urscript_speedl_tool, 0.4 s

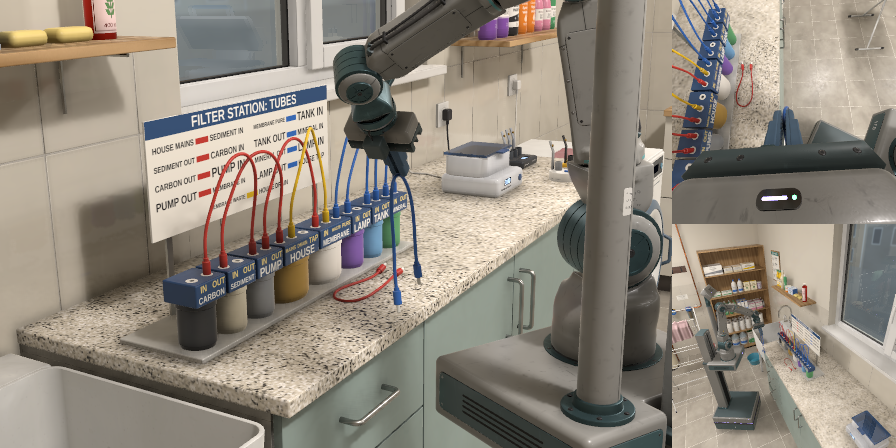R 100 310 1490, 31 75 58, 88 0 -47, 5. Base. Camera 1523, -1 26 96, 100 2 0

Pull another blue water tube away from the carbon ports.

speedl(in_tool([0.000, 0.000, 0.000, 0.00, 0.00, 0.00]), a=5)
rq_move(255)
set_base([0.024, 0.000, -0.021])
